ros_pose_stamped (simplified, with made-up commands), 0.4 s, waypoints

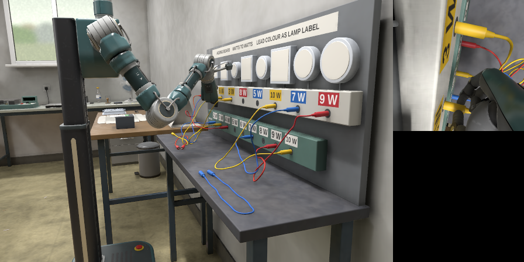R 533 54 991, 44 83 -34, -9 -34 -94, 0, tips 17 35 106, 19 57 107, 7 45 63, -10 43 56, -22 42 51. Base. Camera 125 -1269 1085, 22 96 -18, 97 -23 -3
pose: {position: {x: 0.5335, y: 0.0540, z: 0.9906}, orientation: {x: -0.803, y: 0.166, z: -0.159, w: 0.550}}
gripper: {position: 0.0003}
thumb: {thumb_x: 0.0166, thumb_y: 0.0354, thumb_z: 0.1058}
index: {index_x: 0.0186, index_y: 0.0566, index_z: 0.1074}
middle: {middle_x: 0.0068, middle_y: 0.0447, middle_z: 0.0628}
ring: {ring_x: -0.0102, ring_y: 0.0432, ring_z: 0.0557}
little: {little_x: -0.0217, little_y: 0.0417, little_z: 0.0511}
base: {forward: 0.0000, left: 0.0000, turn_left: 0.000}

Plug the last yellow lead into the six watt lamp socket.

pose: {position: {x: 0.5420, y: 0.0536, z: 0.9912}, orientation: {x: -0.803, y: 0.163, z: -0.159, w: 0.550}}
gripper: {position: 0.0000}
thumb: {thumb_x: 0.0207, thumb_y: 0.0594, thumb_z: 0.0898}
index: {index_x: 0.0236, index_y: 0.0343, index_z: 0.0912}
middle: {middle_x: 0.0068, middle_y: 0.0448, middle_z: 0.0628}
ring: {ring_x: -0.0097, ring_y: 0.0419, ring_z: 0.0565}
little: {little_x: -0.0212, little_y: 0.0410, little_z: 0.0512}
base: {forward: -0.0001, left: 0.0000, turn_left: 0.000}
